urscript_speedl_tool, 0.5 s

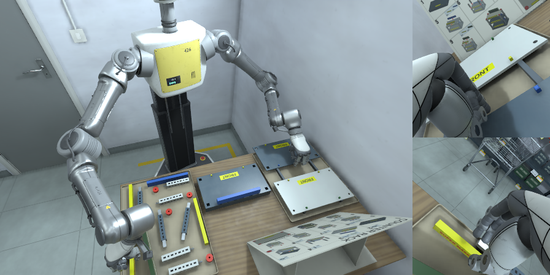R -274 792 212, 11 99 6, -91 12 -39, 26, tips 15 30 134, 25 72 135, 7 72 135, -11 43 72. L 417 838 644, 6 98 -20, -27 21 94, 0, tips 22 -47 87, 19 -50 134, 7 -47 80, -11 -44 71. Base. Camera 871, -2 71 71, 100 2 0

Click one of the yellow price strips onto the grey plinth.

speedl(in_tool([0.010, 0.025, 0.053, -0.20, 0.03, 0.21]), a=5) # right
rq_move(191) # right
set_thumb([0.000, 0.000, 0.000]) # right
set_index([0.000, 0.000, 0.000]) # right
set_middle([0.000, 0.000, 0.000]) # right
set_ring([0.000, 0.000, 0.000]) # right
speedl(in_tool([0.000, 0.000, 0.000, 0.00, 0.00, 0.00]), a=5) # left
rq_move(255) # left
set_thumb([0.000, 0.000, 0.000]) # left
set_index([0.000, 0.000, 0.000]) # left
set_middle([0.000, 0.000, 0.000]) # left
set_ring([0.000, 0.000, 0.000]) # left
set_base([0.000, 0.000, 0.000])
